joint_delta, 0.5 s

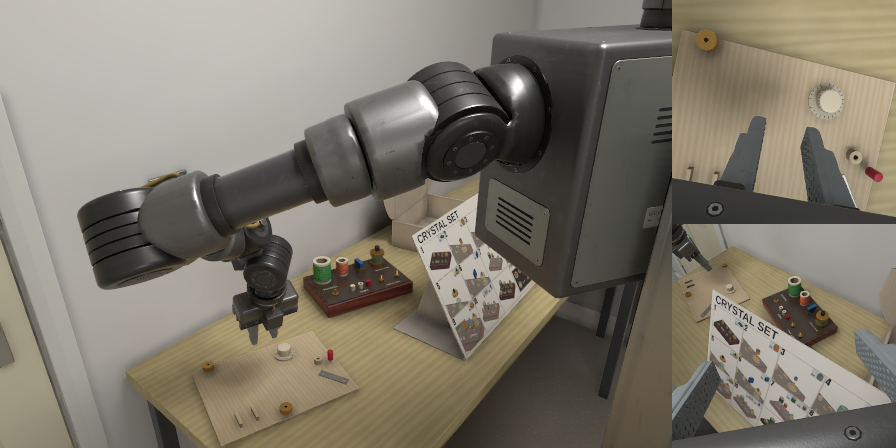R joints 53 52 -38 123 -64 5 -111, 493 -161 401, 25 80 -54, 97 -21 14, 110. L joints 25 73 -58 117 -48 -41 -56, 389 458 110, 35 7 -93, 21 -98 0, 30. Torso joints 891. Base. Camera -420 532 709, 87 -25 -42, -29 -96 -3

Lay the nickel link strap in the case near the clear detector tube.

R500500500499500500499500 L523378454532268370940500 B500500500
